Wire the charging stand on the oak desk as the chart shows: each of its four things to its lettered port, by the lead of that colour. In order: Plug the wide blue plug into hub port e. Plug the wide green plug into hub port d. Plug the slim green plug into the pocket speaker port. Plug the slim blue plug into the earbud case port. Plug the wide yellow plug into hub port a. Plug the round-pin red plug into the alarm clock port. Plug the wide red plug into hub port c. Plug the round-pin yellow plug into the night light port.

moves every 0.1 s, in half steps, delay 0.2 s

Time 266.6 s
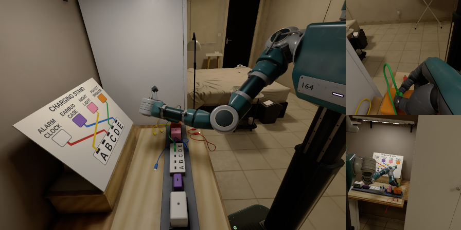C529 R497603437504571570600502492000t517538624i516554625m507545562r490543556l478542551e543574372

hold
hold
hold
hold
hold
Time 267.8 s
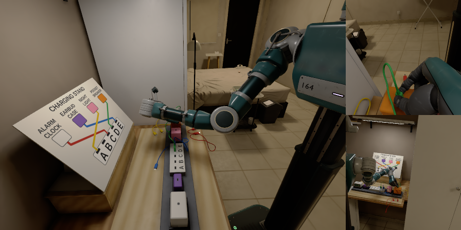C529 R497605437504571570600501492000t517538624i516555625m507545562r490543556l478542551e544576373

R505500503t500499500i500499500
R505498503i500501500
R503498500t500499500i500502500
R503494492t500499500i500502500
R504486480t501498500i500502500e497488481
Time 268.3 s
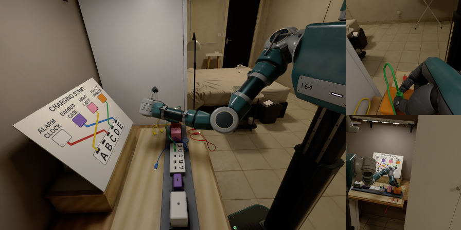C529 R497604437504572570600501493000t516536624i516557625m507545562r490543556l478542551e544576373

R503474468t500494500i499505500m500499504r500498504l500499503e495478467
R501468462t499494500i499505500m500500505r500499503e492472464
R500478473t498496500i499505500m500499504r500498507l501498506e494480478
R502490490m500499506r500499504l500499503
Rm500500504r500500504l500500503
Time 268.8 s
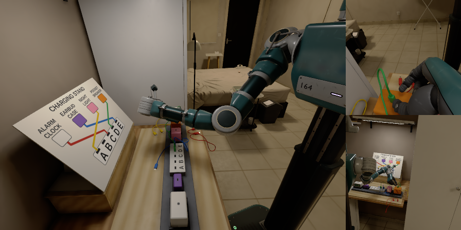C529 R497599431504572570600501493009t516530624i515563625m507545567r490542560l478540554e544572366

Rm499501504r500500502l500500502
R502494496500498500500t500497500i500503500m500500502r500500502
R498472483501494502500m500500502r500500502
R490448474504486505500r500500502l501500501
R472440493512466511500m500500502r500499501e522514491
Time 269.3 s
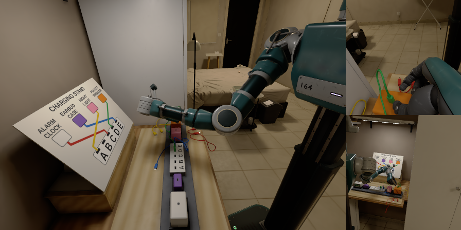C529 R496597430503572570600501494013t515527624i515566625m507544572r490541565l478540558e544571365

R453446520517444517500r500499501e537548524
R441454539524432519500m500499501l500499501e547576560
R437454540527426516500e548582591
R436452533530424513500e548578618
R436450524532424509500e544566635
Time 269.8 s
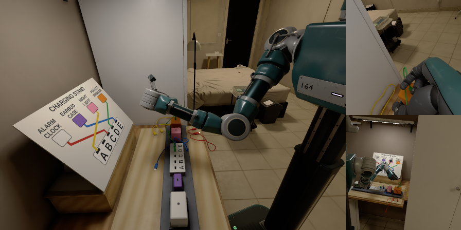C529 R482583434461558572591510540014t515527624i515567625m507544574r490540566l479539559e554583373

R438452517535426506500e541550632
R441454509538426504500e543534619
R445452501540428503500e544522605
R450452491543428500500e543514603
R453454483545430500500e539506607
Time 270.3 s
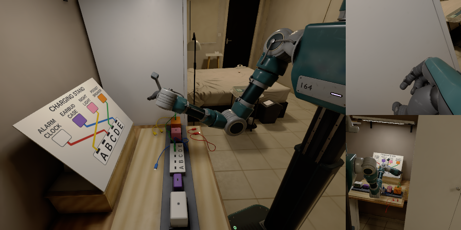C529 R465570437419536547548492588014t515527624i515567625m507544574r490540566l478539559e565595403

R458458476550434499500e535494613
R461460468551436498500e530482615
R466464461554438498500e522470616
R470472454555440499500e517458616
R475478447558440499500
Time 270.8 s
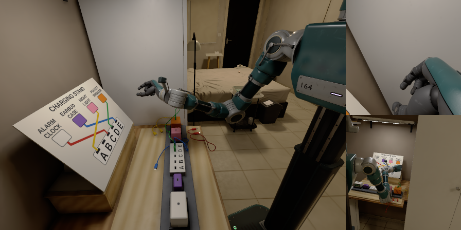C529 R453560428404527509494452587014t515527624i515567625m507544574r490540566l478539559e572593430

R480484443560442498500
R485490441561446500500
R490498437562448501500
R493506434564448503500e485440561
R496512435563448505500e482452543
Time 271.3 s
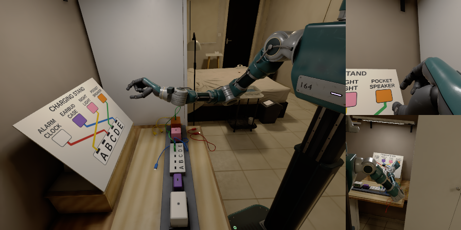C529 R448558412408533478461417539014t515527624i515567625m507544574r490540566l478539559e573579453

R500516436565450507500e485480513
R504524438562452507500
R508528442558456508500e496560432
R509538444559456509500e488556428
R512544444562452512500e473526452
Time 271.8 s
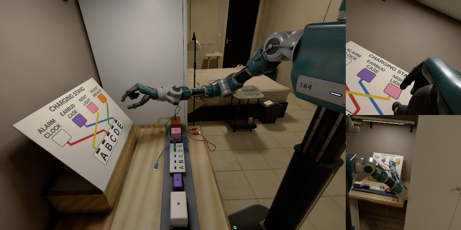C529 R448565395419546463462411473014t515527624i515567625m507544574r490540566l478539560e570578453

R516548446563450514500e462496478
R519554449561448515500
R523560453560448514500
R524564458559446515500
R526566463557444514500
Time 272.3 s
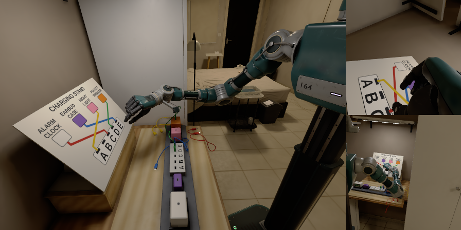C529 R452579381430558459496439421014t515527624i515567625m507544574r490540566l478539559e561578446

R529568466554440513500
R531568475553438512500
R534568481550436512500
R535566488545434509500
R539566493539430505500
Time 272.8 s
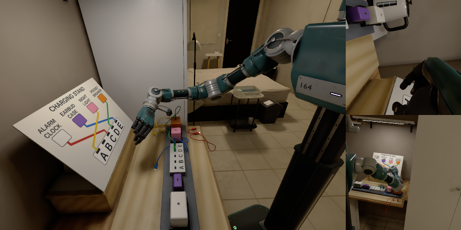C529 R459598374444571457546483413014t515527624i515567625m507544574r490540566l478539559e548570443

R540562500535428501500
R539556505530428498500
R538548509523434493500
R535544509515440490500
R526544509509456489500
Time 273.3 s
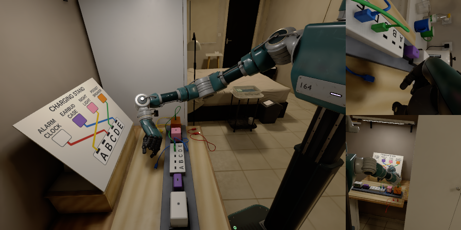C529 R469614375472584453589504454014t515527624i515567625m507544574r490540566l478539560e535564432

R518546505503474492500
R510534502502490496500
R507516499
hold
hold
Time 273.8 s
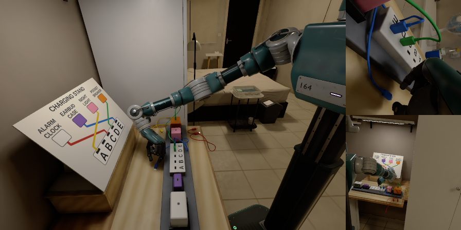C529 R473623376487586451597500475014t515527624i515567625m507544574r490540566l478539559e530562422

R504508502503488500500
R504520505504478499500t500501500i500498500
R504526502t501508498i501492498m500500498r500500498l501500499
R504526499503494500500t500501500i500499500m499500500r500500499l501500500
R506520500t501507499i501494499m500500499r500500499l500500499
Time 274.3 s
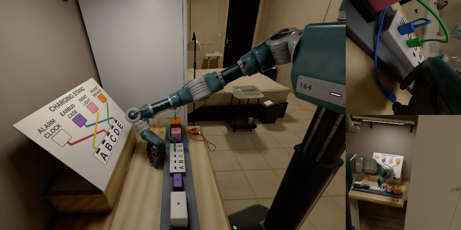C529 R473627377493587452599500484010t515529624i516564625m507543574r490540566l479539559e527560416

R506512500t499497501i499503501m500500501r500500501l500500501
Rt500502500i500498500l500501500
Rt500495501i499504501l500500501
R503502497500500500500i499505501
Rt500494501i499506501
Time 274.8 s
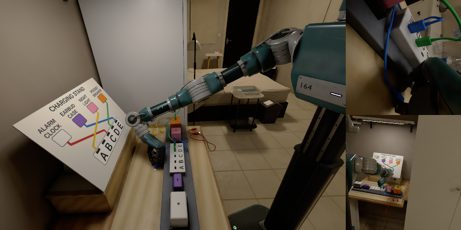C529 R473630377493588452599500485006t515532623i516562625m506543574r490540566l479539559e527560413

Rt500494501i499506501
Rt500499501i499501501
Rt500502501i500498501
Rt500503501i500497501
R506502498t501504500i501495500
Rt501506500i501493500
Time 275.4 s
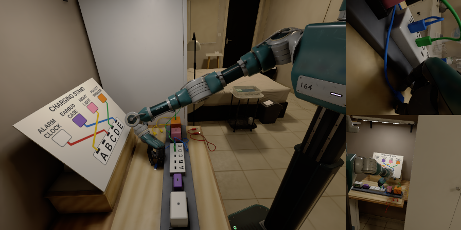C529 R473630378493587452599500485008t514530625i515563626m506543574r490540566l478539560e526560412

Rt501506500i501492500
Rt500505500i501491499
Rt500501499
Rt501506498i502489497m500500499r500500499l500500499
Rt501510497i503485495m500500497r500500497l501500497
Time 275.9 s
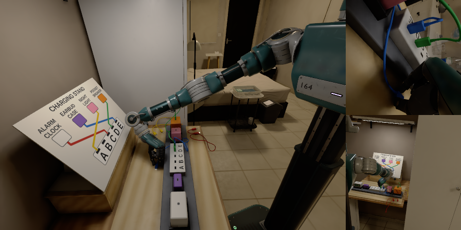C529 R474630377493587452599499485002t515535625i515560627m506543574r490540566l478539560e526560412

Rt501513496i503483494
Rm500500497r500500497l501501497
Rt501512496i503482494m500500497r500500497l501501497
Rm500500497r500500497
Rm500500497r500500497l500500498
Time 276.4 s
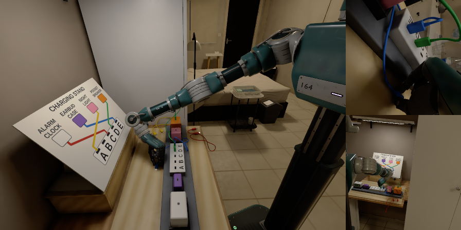C529 R474630377493587452599499485000t515537624i516559627m506544570r490540562l479540556e526560412

hold
R502502499m500500497r500501497l500500498
R503498497501502502500
R506492498503510500500m500500497l500501498
R512486495504522499500r499501498
R515482492506540495500m500501498
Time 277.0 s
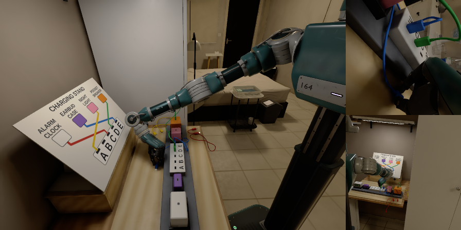C529 R474629377493588452599499484000t515537624i516558627m507544565r490541558l479540552e527561415

R517480485508554491500t502511496i501490496r500501499l500501499e543534561
R517482480511568488500t502503499i500498499m500501500r500502500l500501500e549536558
R517484477514574488500t502504499i500496498m500500501r500501501l500500501e552532559
R517486477514578488500t501497502i499502502m500499511r500498510l501498509e549526556
R516490475512578487500t502501502i500501501
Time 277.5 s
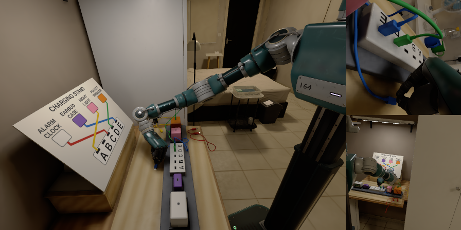C529 R476626374481592465583496444000t513541623i517550624m507545563r490542556l478542551e539569431

R514494477511574488500
R511498479511568488500t502502500i500498500
R510502481508556491500t502507498i501492498m500500499r500500499l500500499
R508502488506538495500t502505498i501494498m500500497r500500497l500500497
Ri501494498
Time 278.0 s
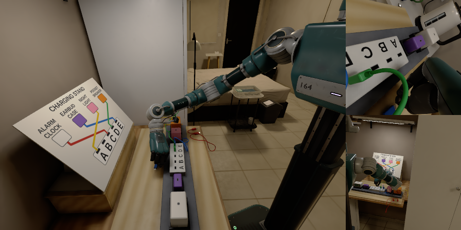C529 R479624370477597490533498406000t514540625i517552626m507544574r490540566l479539560e548572440

Rm500500497r500500497l500500497
R503500497m500500497r500501498l500501498
R503498500500496500500t501504499i500496499m500500498
R501496504498486501500t501498499i500503500m500500501r500500501l500500501
R498496510495472504500t501491500i499512501m500500504r500500502l501499503
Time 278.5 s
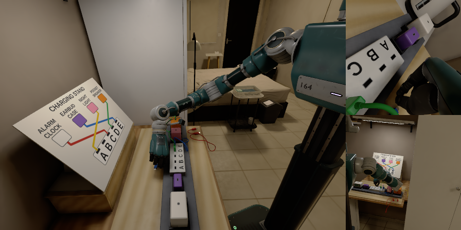C529 R479625369478597494522499402000t514540624i517551625m507544569r490540562l479540556e548573440

R495496512492452507500t501488500i498515500m500500505r500499503
R492494515491434511500r500500502l500499502
R489494518489424512500r500500502l500500502
R489496521488418511500l500500501
R486500520488416511500
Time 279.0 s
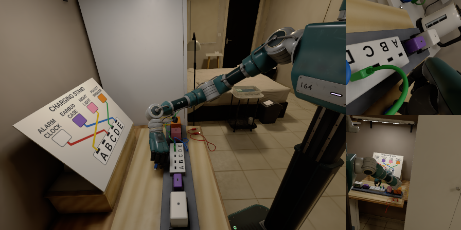C529 R477624372477595480557497418011t515529624i515565626m507544574r490540565l479539559e542570436

R487502519491420511500
R490504516492428509500
R493502514494442508500
R495502510495458507500
R498502507498474504500
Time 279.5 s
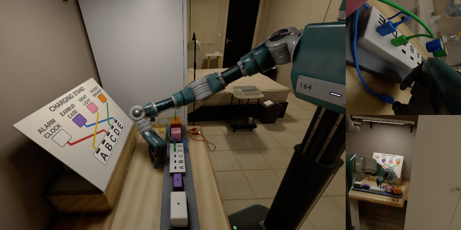C529 R474624376490591459596498472012t515528624i515566626m507544574r490540566l479539560e529561420

R503500503501486502500
R503498500
hold
hold
R503508500500502500500
